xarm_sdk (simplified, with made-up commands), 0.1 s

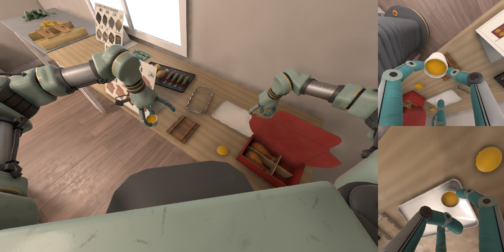R 521 -452 80, 23 -6 -97, -94 26 -24, 61, tips 0 29 102, 37 22 147, -38 22 147. L 468 88 189, -1 -17 -98, 80 59 -11, 83, tips 0 21 148, 41 -22 147, -70 -41 146. Base. Head -8 56. Camera 97 -11 631, 55 -7 -83, -13 -99 0
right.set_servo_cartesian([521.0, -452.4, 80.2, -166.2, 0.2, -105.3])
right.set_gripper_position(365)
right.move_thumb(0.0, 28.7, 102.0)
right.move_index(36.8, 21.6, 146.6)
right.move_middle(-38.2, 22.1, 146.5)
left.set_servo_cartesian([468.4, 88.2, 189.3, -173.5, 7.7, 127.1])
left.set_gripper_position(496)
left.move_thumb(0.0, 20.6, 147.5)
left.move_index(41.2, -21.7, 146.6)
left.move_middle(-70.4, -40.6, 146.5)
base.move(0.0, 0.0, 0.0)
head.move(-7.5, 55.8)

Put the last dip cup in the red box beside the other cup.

right.set_servo_cartesian([520.3, -453.2, 53.4, -166.1, 0.0, -105.2])
right.set_gripper_position(367)
right.move_thumb(0.0, 28.7, 102.4)
right.move_index(37.0, 21.7, 146.7)
right.move_middle(-37.8, 21.8, 146.6)
left.set_servo_cartesian([468.4, 88.1, 189.5, -173.5, 7.7, 127.1])
left.set_gripper_position(409)
left.move_thumb(0.0, 16.3, 146.1)
left.move_index(35.3, -16.1, 145.7)
left.move_middle(-70.6, -40.6, 146.4)
base.move(0.0, 0.1, 0.0)
head.move(-7.4, 55.7)
